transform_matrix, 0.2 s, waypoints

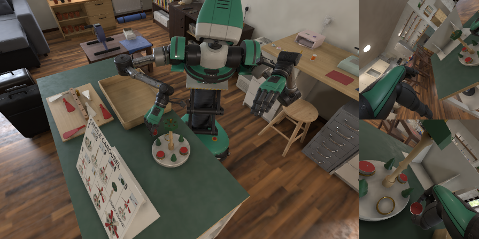R 506 -298 67, 9 -19 -98, 92 -35 15, 20, tips 15 22 124, 16 70 126, 7 45 63, -10 42 56, -22 41 51. L 556 149 309, 42 -6 -90, -65 67 -35, 96, tips 15 12 123, 21 -106 124, 4 -106 125, -13 -107 122, -28 -104 102. Base. Camera 1109 -154 834, -67 -2 -74, -5 100 2
right matrix: 0.371 0.925 0.085 0.506 0.918 -0.351 -0.186 -0.298 -0.142 0.147 -0.979 0.067; gripper: 0.020; thumb: 0.015 0.022 0.124; index: 0.016 0.070 0.126; middle: 0.007 0.045 0.063; ring: -0.010 0.042 0.056; little: -0.022 0.041 0.051
left matrix: -0.628 -0.652 0.424 0.556 -0.739 0.670 -0.064 0.149 -0.242 -0.353 -0.904 0.309; gripper: 0.096; thumb: 0.015 0.012 0.123; index: 0.021 -0.106 0.124; middle: 0.004 -0.106 0.125; ring: -0.013 -0.107 0.122; little: -0.028 -0.104 0.102
base: 0.000 0.000 0.000

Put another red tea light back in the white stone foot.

right matrix: 0.454 0.883 0.118 0.504 0.891 -0.448 -0.072 -0.288 -0.011 0.138 -0.990 0.070; gripper: 0.005; thumb: 0.016 0.033 0.122; index: 0.017 0.057 0.123; little: -0.021 0.041 0.052
